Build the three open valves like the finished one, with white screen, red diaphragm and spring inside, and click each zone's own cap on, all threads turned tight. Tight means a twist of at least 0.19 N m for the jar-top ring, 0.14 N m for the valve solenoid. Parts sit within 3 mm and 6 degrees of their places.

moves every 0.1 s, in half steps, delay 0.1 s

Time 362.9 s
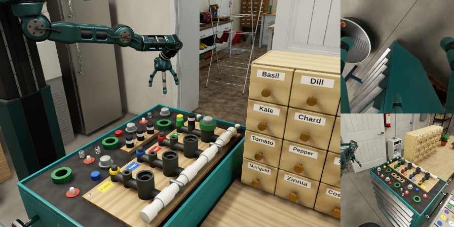C525 R488621598500600500590500456148t500416653i573542653m427542653e446548563

hold
R508494505497500495500t500506500i495497500m505497500e490518504
R520484514492500484500t500512500i490494500m510494500e488528514
R527478521488498477500t500511500i490494500m510494500e486516523
R532470525488498472500t500509500i491495500m509495500e485506530
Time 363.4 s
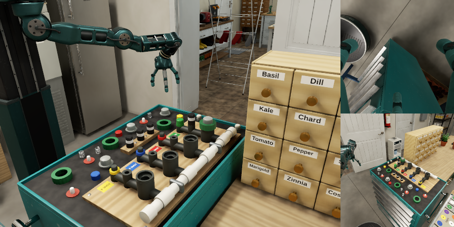C525 R491619599508600496590492457135t500425653i565538653m435538653e445551564

R533464527487500471500t500506500i491495500m509495500
R531462528489502471500t500505500i491495500m509495500
R525464525492504475500t500505500i491495500m509495500
R519470519494504478500t500507500i491495500m509495500
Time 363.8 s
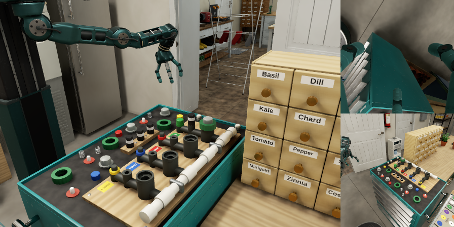C525 R499612605527595488586470458113t500433653i555532653m445532653e442551569

R513480513496502486500t500508500i491495500m509495500
R506492506499500494500t500508500i490494500m510494500
Rt500508500i490494500m510494500
Rt500508500i490494500m510494500
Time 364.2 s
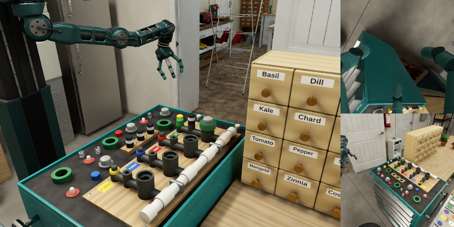C525 R501608607536592485582462458090t500442653i544525653m456525653e440552572

Rt500508500i490494500m510494500
Rt500508500i489494500m511494500
Rt500511500i489494500m511494500
Rt500512500i489494500m511494500
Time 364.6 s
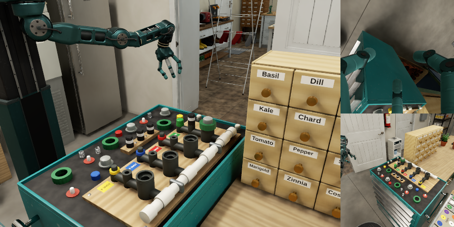C525 R501608607536592485582462458065t500452653i532518653m468518653e440552572

Rt500513500i495497500m505497500
Rt500513499i496497499m504497499
Rt500505499i496498499m504498499
Rt500510496i484491493m516491493
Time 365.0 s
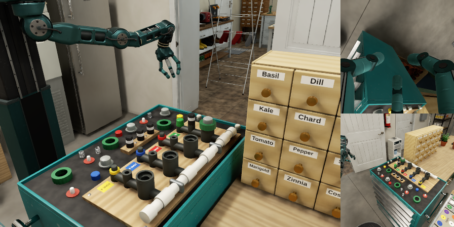C525 R501608607535592485582462458042t500468653i524514653m476514653e440552572

Rt500504500i499500500m501500500
hold
R502498496501508502500t500500502
R507494489505530501500
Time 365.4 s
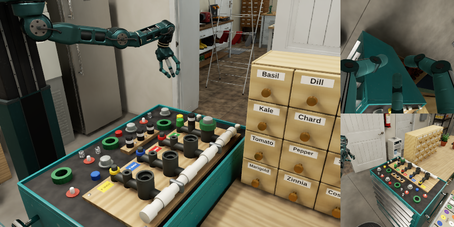C525 R501608607535592485582462457034t500473652i521512652m479512652e440552572

R510490482509554504500t500501500
R510492478515572505500
R510490478522584505500
R507494481528588504500
